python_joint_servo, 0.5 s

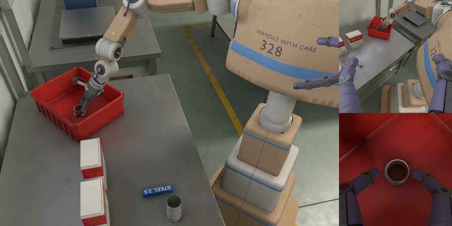R joints 64 76 -104 76 -28 -25 -130, 365 -697 34, 34 -46 -82, -80 -60 0, 54, tips 0 -36 146, 0 35 147. L joints 114 56 -86 121 -27 41 -154, 298 69 494, -12 -90 -42, -97 2 25, 126, tips 0 75 146, 0 -74 147. Torso joints 619. Camera 939 106 860, -62 -40 -68, -54 84 0
right.servo_j([1.108, 1.327, -1.822, 1.328, -0.486, -0.445, -2.261])
right.gripper.move(0.054)
right.move_thumb(0.000, -0.036, 0.146)
right.move_index(0.000, 0.035, 0.147)
left.servo_j([1.997, 0.982, -1.500, 2.108, -0.478, 0.712, -2.680])
left.gripper.move(0.126)
left.move_thumb(0.000, 0.075, 0.146)
left.move_index(0.000, -0.074, 0.147)
torso.move(0.619)

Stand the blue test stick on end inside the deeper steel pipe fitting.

right.servo_j([1.297, 1.452, -1.637, 1.697, -0.930, -0.632, -1.857])
left.servo_j([1.997, 0.981, -1.501, 2.107, -0.479, 0.713, -2.681])
